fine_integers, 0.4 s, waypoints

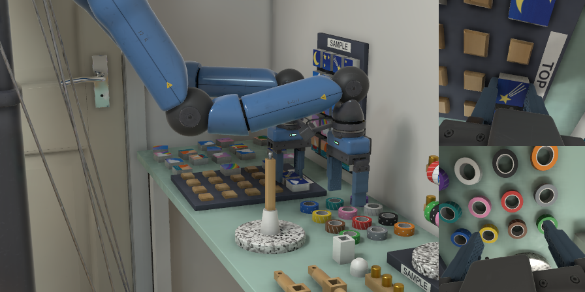R 549 -362 78, 0 0 -100, 0 -100 0, 94. L 547 -77 30, 0 0 -100, 100 -3 0, 41. Base. Camera -149 -1628 568, 31 91 -26, 95 -32 -1
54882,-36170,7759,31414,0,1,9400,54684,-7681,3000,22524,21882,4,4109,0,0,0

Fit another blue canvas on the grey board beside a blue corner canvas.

54915,-36169,7751,31414,0,-2,9400,54715,-7690,2866,22521,21883,7,5608,-4,-18,-2
